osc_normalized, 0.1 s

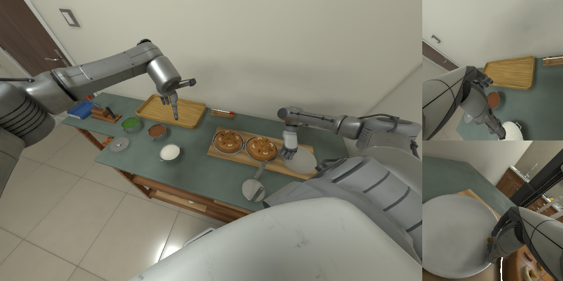R 322 -616 823, -2 2 -100, -81 58 2, 7, tips 17 34 122, 18 67 123, 7 47 80, -11 43 71. L 663 -122 1090, 0 0 -100, -100 0 0, 104, tips 9 10 133, 25 -112 135, 7 -113 135, -11 -113 131. Base. Camera 123 -39 1503, 56 -28 -78, -46 -89 0

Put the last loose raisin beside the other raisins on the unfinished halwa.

[-0.004, 0.006, -0.004, 0.000, 0.000, 0.000, 0.87, 0.000, 0.000, 0.000, 0.000, 0.000, 0.000, 0.000, 0.000, 0.000, 0.000, 0.000, 0.000, 0.000, 0.000, 0.000, 0.000, 0.000, 0.000, -1.00, 0.000, 0.000, 0.000, 0.000, 0.000, 0.000, 0.000, 0.000, 0.000, 0.000, 0.000, 0.000, 0.000, 0.000, 0.000]
